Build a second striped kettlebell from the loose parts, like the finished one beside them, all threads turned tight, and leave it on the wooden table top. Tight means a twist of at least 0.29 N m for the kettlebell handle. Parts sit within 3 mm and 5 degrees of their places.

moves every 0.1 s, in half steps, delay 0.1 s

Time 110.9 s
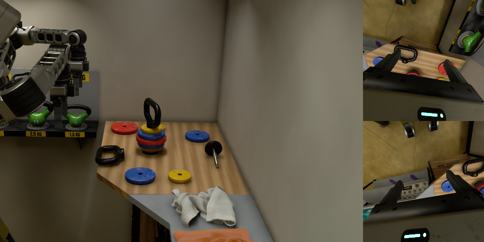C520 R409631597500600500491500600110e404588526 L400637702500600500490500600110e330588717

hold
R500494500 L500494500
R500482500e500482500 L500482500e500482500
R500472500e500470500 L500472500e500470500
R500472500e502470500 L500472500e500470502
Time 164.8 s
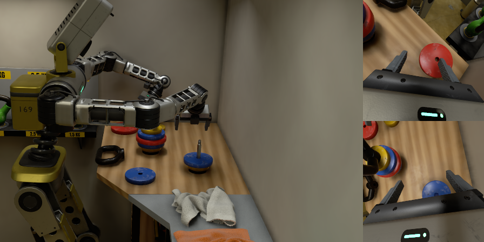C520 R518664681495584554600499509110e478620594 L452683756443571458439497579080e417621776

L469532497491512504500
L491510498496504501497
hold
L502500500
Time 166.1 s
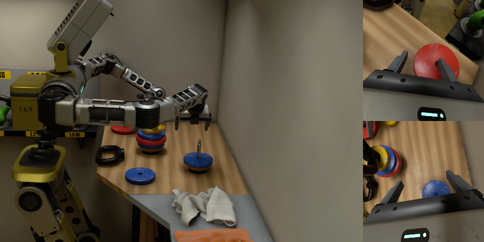C520 R518664681495584554600499509110e478620594 L446695754438567459445500583077e417624776

hold
hold
L500514500
hold
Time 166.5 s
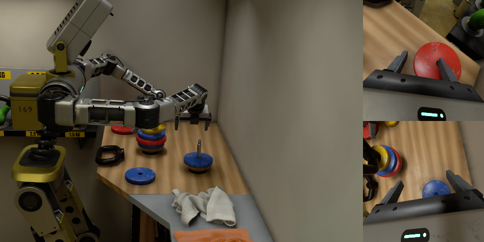C520 R518664681495584554600499509110e478620594 L446697754437566459445498583078e418624775

L504514499
L517512486499492494500
L536512469498484492500
L558512449497478488500
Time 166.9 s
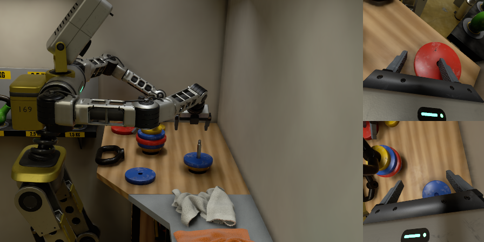C520 R518664682496584554600499509110e478620594 L448697753438566458441497581079e419625775

L570512440501474487500
R502500501 L577512435501470487500
L582512436501468487500
L587512443503466485500
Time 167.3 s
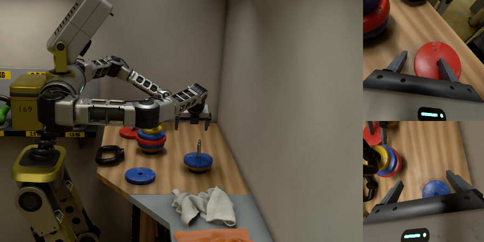C520 R518663681496584554600499509110e478620594 L462697741450570449426496568079e425626773

L591512452503466487500e535500482
L598512469503468487500
L603512482506468488500
L601512495506468488500
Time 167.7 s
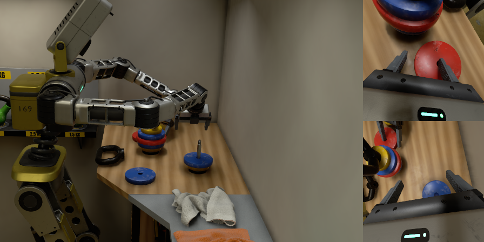C520 R518663681496584554600499509110e478619594 L481697733466574442412497548079e433626768

L603512501506468488500
L601512491508468490500
L597512475508466492500
L593512460508466492500
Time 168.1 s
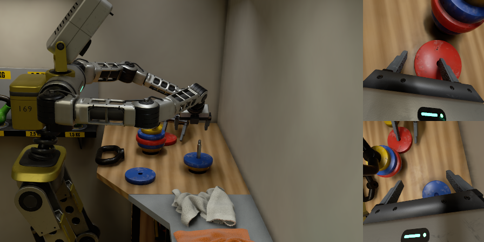C520 R518663682496584554600499509110e478619594 L501697731481578440404497526079e443629761

L589512449508464492500
L582512440509464494500
L575512435509464494500e528490471
L567512437509466494500e525490474
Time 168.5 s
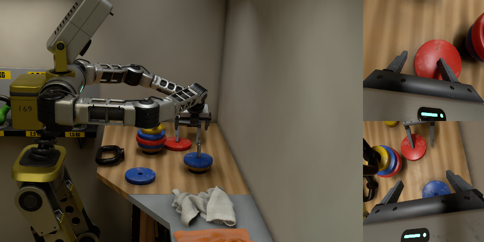C520 R518663682496584554600499509110e478619594 L518697721497581442400497501079e451629753

L557514444509470496500
L535514463505482497500
L515514484
hold
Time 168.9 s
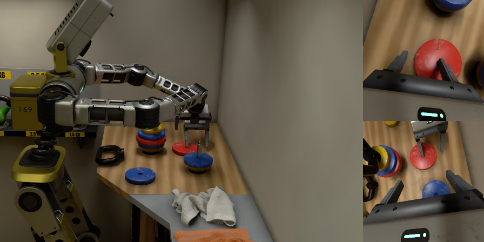C520 R518663681496584554600499509110e478620594 L527697712507583445401498484078e456628747

hold
R499520515500504502500 L504492499
R495538530500506500500 L500468502503500495511
R493548541500508500500 L490446519501508496500
R490552543500512500500 L474440539501516498522
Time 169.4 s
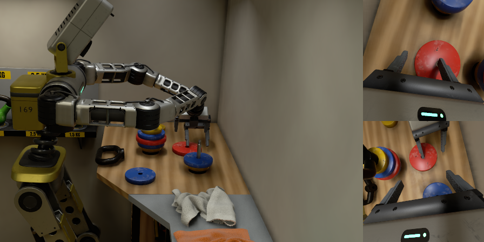C520 R518668685497584554600500507110e478622596 L528694712508584446401499484079e455625749

R492558543500512500500 L466452555502520500500
R493562539500512500500 L461468561500522500509
R495564530500512500500 L466502549498522500500
R496560519500510500500 L479532532498518500500
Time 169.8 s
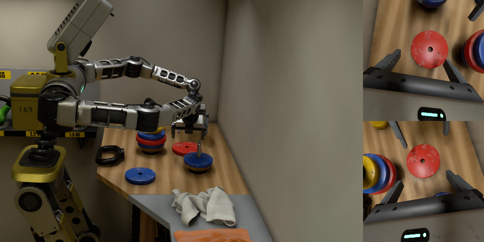C520 R516680694501584555600500498110e477627603 L520684723501584446400500499110e450620755

R500538508500506500500 L489530513
L497510503
hold
hold
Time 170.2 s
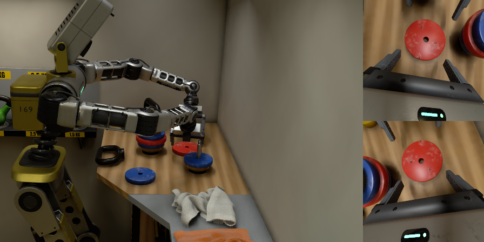C520 R515688697504584554600500493110e476631606 L517688727497584445400500507110e449623755

R500518502 L501518498
R501536504 L501536496500502500500
R499544504 L499544496
R501542504 L499542496
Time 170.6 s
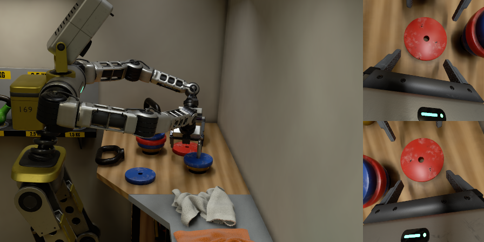C520 R515692697504584554600500493110e475633607 L517692726496584445400500507110e450625754

R501534504 L499536496
R499526504500500500495 L501526496500500500495
R500514508 L500514492
R501504514500500500484 L499504486500500500483
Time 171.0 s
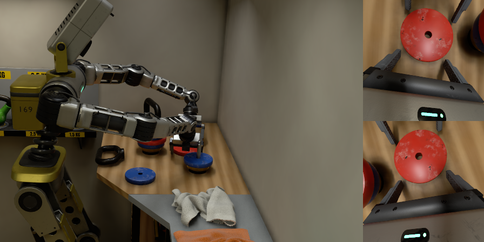C520 R515700698503584554600500493109e474638610 L517700725496584445400500507110e452630752

R502500518 L498500484
R500500525 L498500484
L499500478498500500500
hold
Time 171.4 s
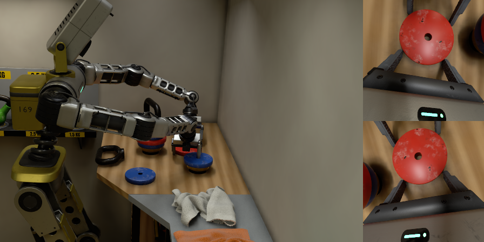C520 R516700699503585553600500494096e473638613 L517700724497585447400500506101e451629753

R497498523506502499500
hold
hold
hold
R498482525 L498484474e506484499
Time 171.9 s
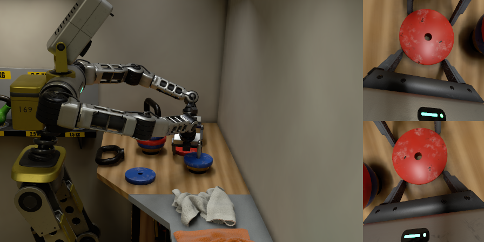C520 R516700699503585552600500494096e473638613 L517700724497585447400500506101e451629753

R498462527 L498464472e499476506
R500432527508498498500 L497434470492498502500e491470514
R500408525510494498500 L494414466492496500500e484462520
R501396520510492500500 L495402462492494500500e482454521
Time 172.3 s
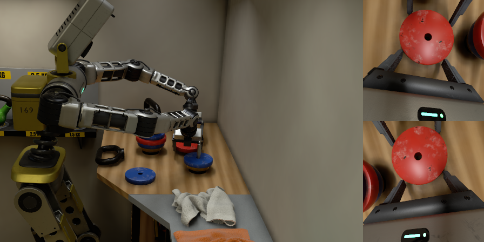C520 R516694699502586551600500496097e474635613 L517693725498586449400500503101e450624755

R502394516510492500500 L496400458490492500500
R502392510512490499500 L499398453489492498500
R502396501512490499500 L499402445489492498500
R505408485510490500500 L504410427491492498500
